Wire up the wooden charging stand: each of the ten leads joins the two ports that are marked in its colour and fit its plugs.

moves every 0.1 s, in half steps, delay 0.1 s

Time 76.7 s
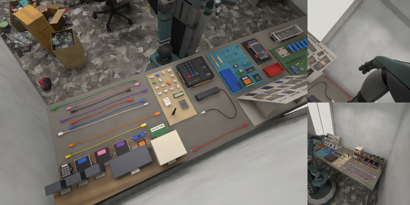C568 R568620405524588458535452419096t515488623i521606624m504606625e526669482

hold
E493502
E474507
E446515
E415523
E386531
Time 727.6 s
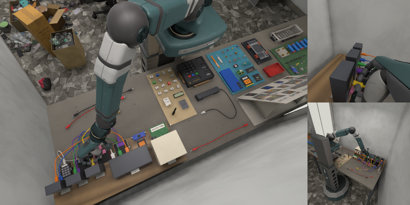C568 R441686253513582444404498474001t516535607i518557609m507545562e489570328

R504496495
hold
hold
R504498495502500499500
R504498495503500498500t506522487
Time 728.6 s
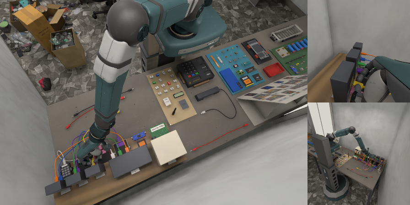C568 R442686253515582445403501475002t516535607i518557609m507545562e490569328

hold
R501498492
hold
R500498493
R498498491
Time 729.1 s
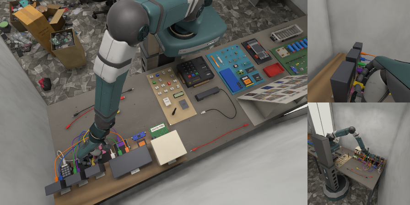C568 R442686253515582445403501475002t516534607i518557609m507545562e490569328

hold
hold
hold
R501498492502500499500
R501498492502502496500
R501498492502502496500
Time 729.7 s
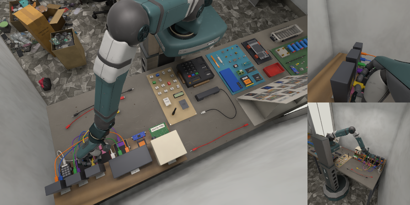C568 R442686253516583446403502475001t515534607i519557609m507545562e490569328

R501498492502502496500
hold
hold
R501496492504496502500t507522485i505479482
R501496492507492502500
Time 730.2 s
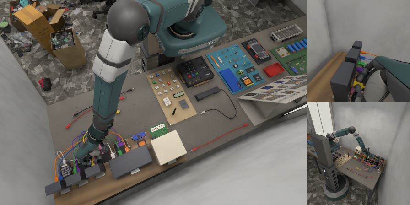C568 R442686253518583447403505476001t515535607i519557609m507545562e490569328

R501496492508492504500
R501496492506492505500
R501498492505494504500
hold
hold
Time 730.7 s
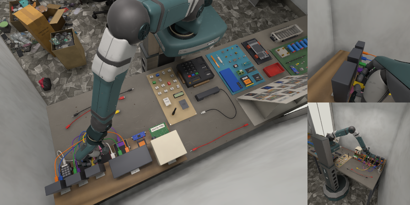C568 R442685252519586453405505471002t517534607i519556608m507545562e490568328

hold
R503500490
hold
R502500489
R503500488
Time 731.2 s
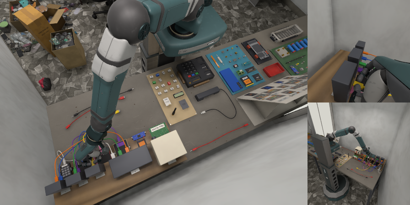C568 R442685252519586453405505471002t517534607i519556608m507545562e490569328

hold
Rt504523485i505479485
hold
hold
hold
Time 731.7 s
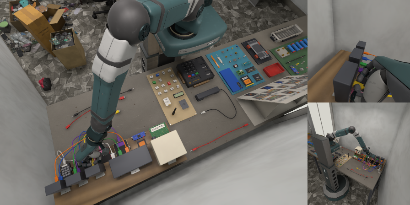C568 R442685252519586453405505470002t517534607i518556608m507545562e490569328

hold
R501500492
hold
R503500490
hold
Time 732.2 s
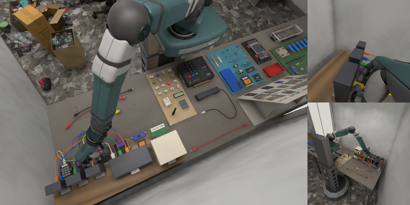C568 R442685251519586453405505470002t515534607i518557608m507545562e490569328

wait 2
R500504497500500500500
hold
Rt504517489i504483488
R500502500t501506497i501494497
R501500502t500499500i500501500
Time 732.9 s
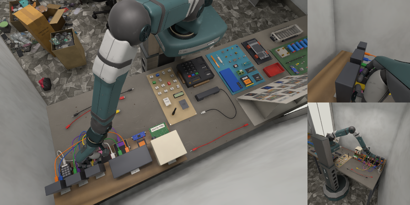C568 R442685251519586453405504470001t515535607i518557609m507545562e490569328

Rt500496501i500503500
R500496503t500494501i499505500
R495484514501500502500t501495500i499509499m500499505
R490470527502500503500i499506499m500498507
R495466546506496508500t502500499i500503499m500499508
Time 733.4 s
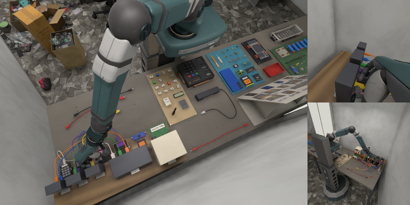C568 R442683253518587453405504470009t516530607i518563608m507545565e491565330

R498468561511488514500m500499507
R502480569514482519500i500499500
R506492571518480521500m500500503
R507498570520478520500
R507498570520478520500
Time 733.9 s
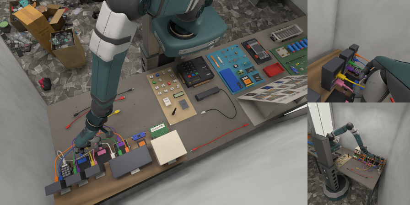C568 R442678270509594466410494457009t517530606i518564608m507543573e491554337

R512500569518478521500
R513502568518478521500
R516506565520476520500
R521512562522476519500
R524516559519476518500
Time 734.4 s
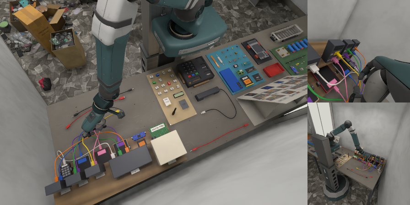C568 R445679290495599485424486437009t517530606i518564608m507543574e491549343

R529518558519476518500
R530520557519476518500
R531520554519476518500
R531520554520476517500
R530520557520476517500
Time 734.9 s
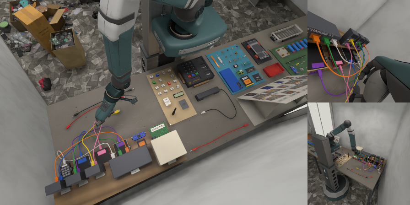C568 R452683306479598499443487419009t517530606i518564608m507543574e490549344

R530520557519476518500
R529520556519476518500
R528520554519478518500
R527520552518478517500
R524518545516482515500
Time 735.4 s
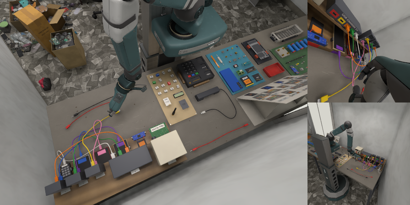C568 R460689321461592510464495407009t517530606i518564608m507543574e486553343

R519512536513486510500
R511506522509492506500
hold
R498500501500500500500
hold
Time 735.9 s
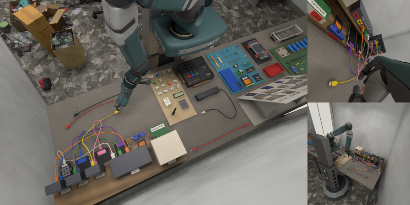C568 R463691328454588513473500404009t517530606i518564608m507543574e485555343

R499504498t499494500i499506500
R489524496501498504500t499492501i499507500
R480546493503494510500
R470564490504492515500t500497500
R469572488502490516500
R469574488503490518500t500500499
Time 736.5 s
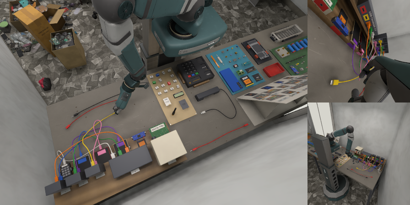C568 R457702326446584512477500403020t517523607i517571608m507544574e478571339

R470572490504492515500
R478564491503494510500
R486552495502496509500
R496538498
R499526498
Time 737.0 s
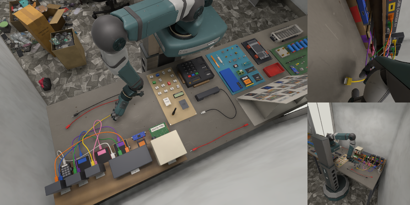C568 R451718324437577511483500401020t517523606i517571608m507544574e473589336

R502514496500498500500
R505506494
R509500488500496500500
R512498483500494500500
R515500476500492500500
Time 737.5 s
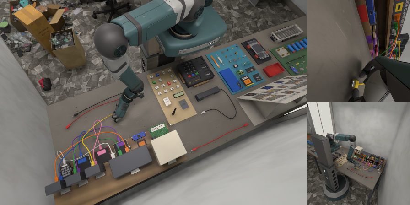C568 R452721322436576509485500401020t517523606i517571608m507544574e475591334

R517500472500492500500
R516500471500492500500
R513500470500492500500
R511500474500494500500
R509498478500496500500
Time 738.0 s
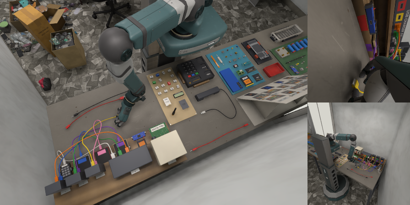C568 R456721314436576505492500400020t517523606i517571608m507544574e479591330

R505500486500498500500
hold
R502500499500500500500
hold
hold
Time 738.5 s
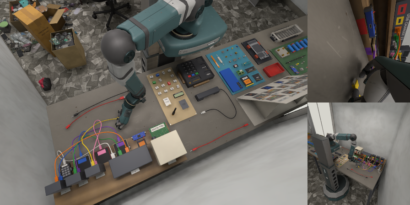C568 R457721312436577504494500400020t517523606i517571608m507544574e480591329

hold
hold
R500500503500506493500t500502500i500497499
R496500505498512487500t501509497i502490496m500500498
R495500506499512486500t500503500i500496499m499500500
R495500506499512486500t501511497i502490496m500500498
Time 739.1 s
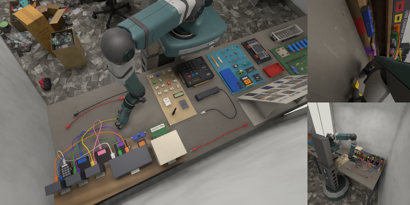C568 R456721313441580506489500401013t517527605i518566606m507544573e479589330

R495500506499510488500t500499501i500499501m500500501
R498500507500508493500t501506498i501493498m500500499
R500500503499504496500t500495502i499506503m500500502
hold
Rt500494502i499507503
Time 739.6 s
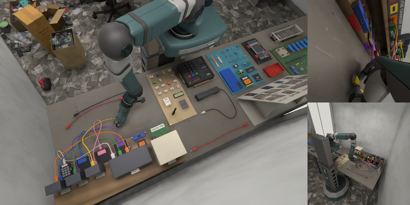C568 R456722314448585510482500402008t518530605i518563606m506543573e478587331

Rt499497501i499503501
Rt500499500
hold
hold
R505500504t501505500i501495500
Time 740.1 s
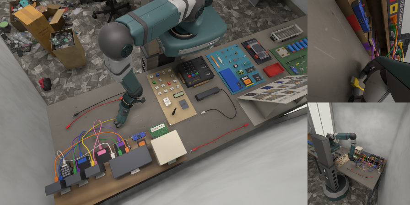C568 R456722314448585509482500402015t517526606i517568608m506543574e478587331

R508500507t500505500
R506500505i501495500
R501500502499502498500i501495500
R500500500497510490500t500501500i500495500
R500500500496518481500t500501500i500495500
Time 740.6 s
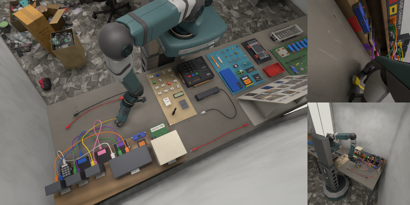C568 R457722315451587510479500402007t517531607i518561608m506543574e478586332

R502500499495522476500t500499499i500499499
R502500499494524475500t500502498i500498497m500500498
R502500499492526476500t501504497i501496496m500500497
R500498500492526479500i501496498
R501498502490528480500t500504499i501494498m500500497
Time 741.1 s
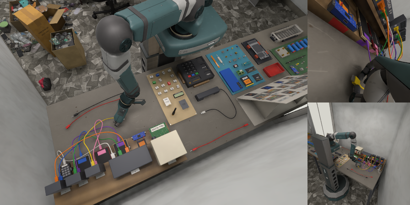C568 R458722315474596513457500410005t518532605i518561607m506544572e478582333

R501500502488528481500i501495499m500500497
R501500502488528481500t499501500m500500497
R502500499488528481500m500500497
R502500499487528482500m500500497
R501500502486528485500t500502499m500500497
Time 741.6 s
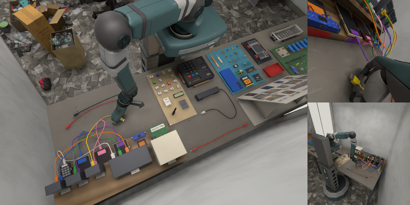C568 R460722315494600506435500424004t518532606i518560608m507544567e477581334

R501500502485530486500
R501500502485530486500m500500497
R503500500485528486500m500501498
R503500500483528488500i501495497m500501498
R501502502482528489500m500501499
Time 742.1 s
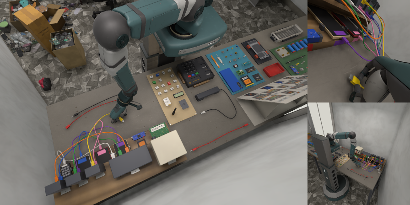C568 R461722314506599491416500445005t518533606i518560608m507544564e476582335

R501502502482528489500
R503502500480528490500
R503502500478528491500
R503500500477528492500t500503498
R503500500477526492500
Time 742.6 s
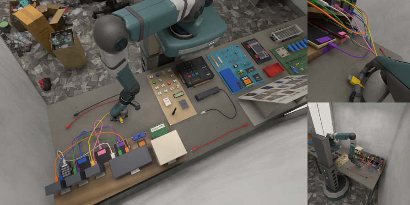C568 R461722313510595469405500469005t518533606i519560608m507545563e475586335

R503502500477524492500i501494497
R503502500475524494500
R504502502472524496500
R503502500472522499500
R503502500472520499500
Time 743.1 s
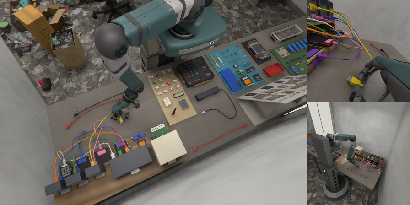C568 R462722313505584446400500491005t518533606i519560608m507545563e474593335

R503502500472518499500
R503502500472516499500
R503502500476512501500
R502500499493504500500
R500500500512494499500
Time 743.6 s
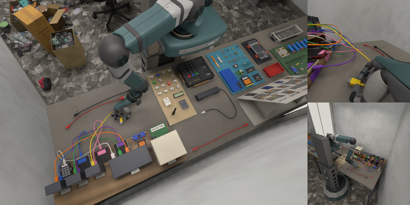C568 R462722312498571430400500503005t518533606i519560608m507545563e474601334

R500498500520488500500
R500498500520488500500
R500500500513492500500
hold
hold
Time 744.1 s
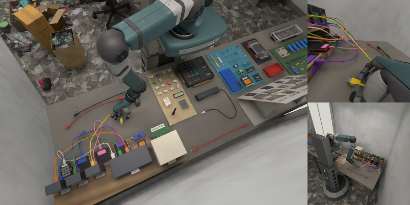C568 R462722312503580440400500496005t518533606i519560608m507545563e474596334

R500500500494504499500
R500502500487508500500
R500504500486508501500t499501499i500495498
R500504500486508501500
R501502502486508501500i500496498
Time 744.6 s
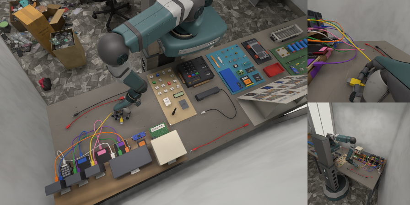C568 R462722312499574432400500501005t518532606i518560608m507545563e474601334

R501502502487506500500
R500502500492504499500
R500502500
Rt500501499m500500501
hold
hold
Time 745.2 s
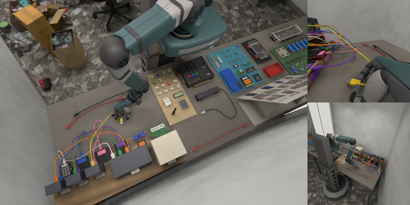C568 R462722312497569428400500505005t517532606i518560608m507545564e474603334

R500500500503498500500t501506497i502491496m500500502
R500500500504498499500t501514492i503485491
R500498500504498499500t502520488i504480486m500500501
R500496500504498499500i504480486m500500499
R500494500504498499500t502522487i503478485m500500498
R500494500504498499500i504478485
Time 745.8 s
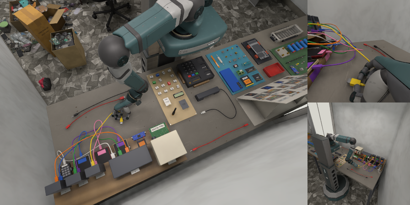C568 R462722312498572431400500503004t518533606i519559608m507545565e474601334

R500496500503498500500
Rt503522486m500500499
hold
hold
R504468495500498500500
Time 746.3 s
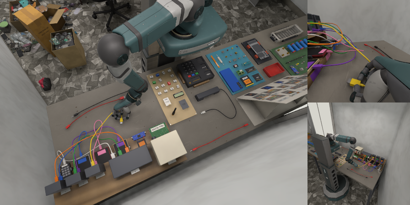C568 R462721312499573432400500502004t518533607i518559608m507545563e474600334

R510438487500496500500
R519420478503490500500
R525412466506486501500
R534414452506480501500
R540422440508476501500
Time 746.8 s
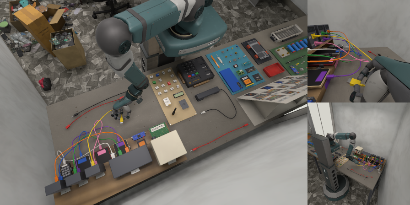C568 R467703306504575434400500494004t518533607i518559608m507545563e481577332

R543436428510474500500
R545452416511472502500
R543478410510472503500
R537498410507476502500
R531510422504482499500
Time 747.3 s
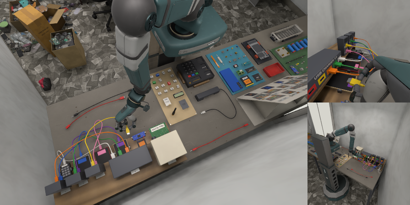C568 R478691286518581444405500469004t518533607i518559608m507545563e497562327

R524514439503486500500
R515508466
R506502488
hold
hold
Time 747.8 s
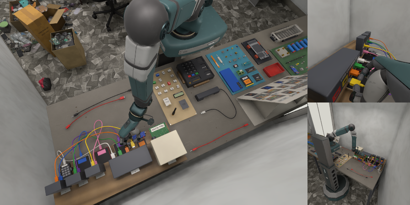C568 R482693275522582447408500461004t518533607i518559608m507545563e500564324

hold
R502502499500500500500
R503504498
R502506496
R502506496t502523485i505477484
R502504496500500500500
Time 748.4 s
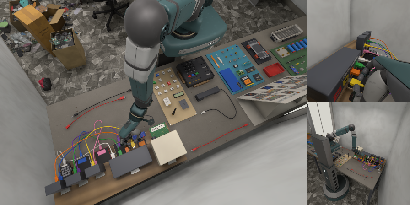C568 R483694275523582447408500461004t518533607i518559608m507545563e500565323

hold
hold
R500498497502496503500
R499496498506492505500
R499496498508490507500
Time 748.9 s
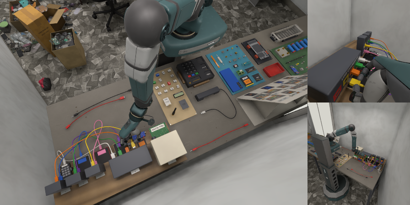C568 R483694275522583449409499459004t518532607i518559609m507545563e500564324

R500496497508490507500
R501498494505492504500
hold
R502502499
R500500500500500500500
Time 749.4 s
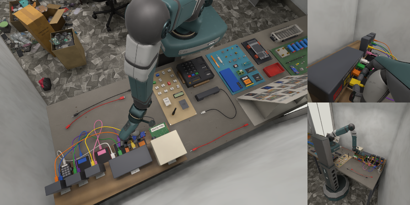C568 R483693274522586454411498454004t518532607i518559609m507545563e501563324

R500500500
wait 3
R500500497
R502500496
R502502496
R502502493500498500500
hold
R504502492
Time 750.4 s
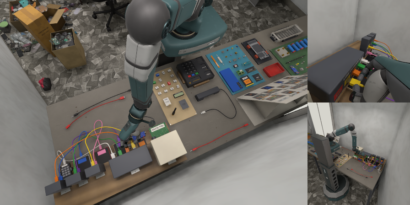C568 R483693274522586454411497454004t518532607i518558609m507545563e501563324

R504502492
R504502492
hold
hold
R504502495501498502500
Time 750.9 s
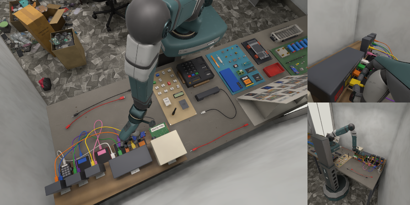C568 R483693273522586453411497454004t518532607i518558609m507545563e501563324

R505502496500496503500
R506502498498496504500
R506500498498496504500
R506500498
R506500495
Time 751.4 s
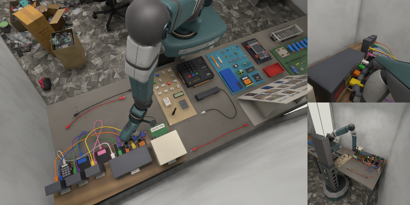C568 R483693273520586453413494452004t519533607i518559609m507545563e501564323

hold
R505500494
hold
hold
R504502495502500499500
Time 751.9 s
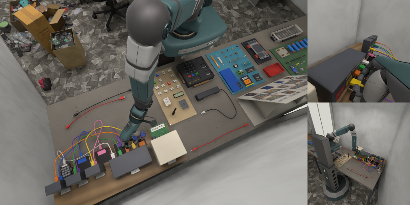C568 R484693273520586453413494452004t519533607i518559609m507545563e502564323

R504504495
R504504495502502496500
R504506495
R505506494
hold
